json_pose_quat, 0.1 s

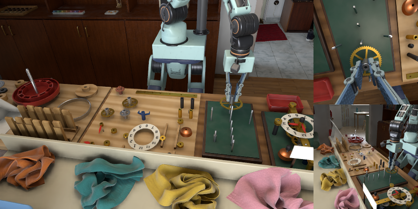R 436 292 111, 0 -1 -100, 7 -100 1, 17. Base. Camera 1243 196 681, -77 -20 -61, -21 98 -6
{"arm": {"position": [0.436, 0.292, 0.111], "rotation": [0.003, 0.999, 0.036, -0.002], "gripper": 0.017}, "base": [0.000, 0.000, 0.000]}

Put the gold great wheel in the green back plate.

{"arm": {"position": [0.437, 0.291, 0.106], "rotation": [0.003, 0.999, 0.038, -0.002], "gripper": 0.009}}
